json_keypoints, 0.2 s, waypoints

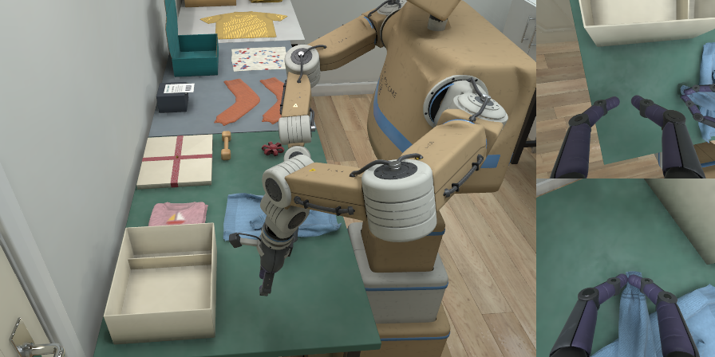R 367 155 840, 24 48 -84, 89 -46 -1, 0, tips 0 -5 147, 0 11 147. L 400 333 929, 18 -14 -97, -2 -99 13, 16, tips 0 16 146, 0 -17 146. Base. Camera 392 987 1694, -1 -80 -60, -100 2 -1
{"right": {"points": [338.6, 96.9, 940.9, 358.3, 159.3, 839.8, 376.1, 150.0, 839.6], "thumb": [0.0, -4.7, 146.9], "index": [0.0, 11.2, 146.8]}, "left": {"points": [379.1, 349.2, 1045.5, 400.0, 314.8, 931.0, 400.8, 350.8, 926.1], "thumb": [0.0, 16.4, 145.8], "index": [0.0, -16.5, 146.1]}, "base": [0.0, 0.0, 0.000]}

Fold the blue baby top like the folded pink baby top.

{"right": {"points": [336.6, 100.0, 935.3, 350.5, 171.9, 839.7, 368.1, 162.6, 837.4], "thumb": [0.0, 5.2, 142.0], "index": [0.0, -0.9, 141.8]}, "left": {"points": [379.1, 349.4, 1045.4, 399.9, 315.0, 930.9, 400.8, 351.0, 926.0], "thumb": [0.0, 17.1, 145.8], "index": [0.0, -16.6, 146.1]}}
